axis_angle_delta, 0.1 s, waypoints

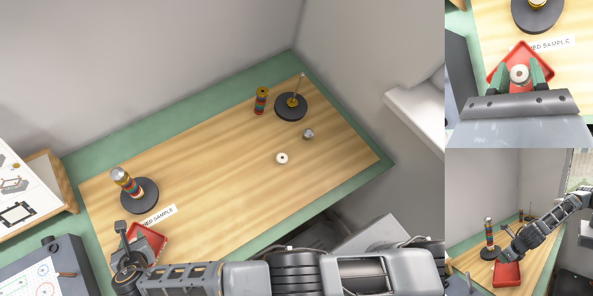R 471 554 902, 64 -2 -77, -2 -100 1, 38. Base. Camera 264 374 1717, 37 -20 -91, -50 -86 -1

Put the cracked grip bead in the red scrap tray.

position: 0.0 0.3 -0.1; rotation: -0.11 -0.96 -0.25 0.3; gripper: 2.8
base: 0.1 0.0 0.0
